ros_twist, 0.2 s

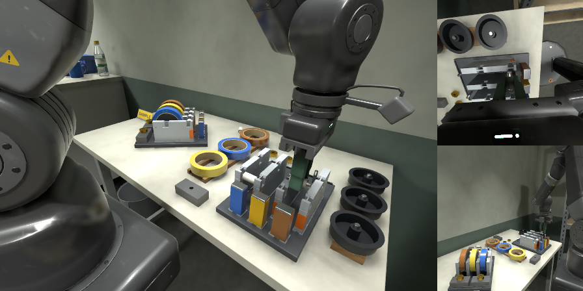R 335 -256 118, 0 0 -100, -99 12 0, 15. Base. Camera 21 -290 331, 75 47 -46, 54 -84 1

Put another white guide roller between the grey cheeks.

twist: {linear: {x: -0.009, y: 0.001, z: -0.019}, angular: {x: -0.02, y: 0.02, z: -0.03}}
gripper: {position: 0.000}
cmd_vel: {linear: {x: 0.000, y: 0.000}, angular: {z: 0.00}}
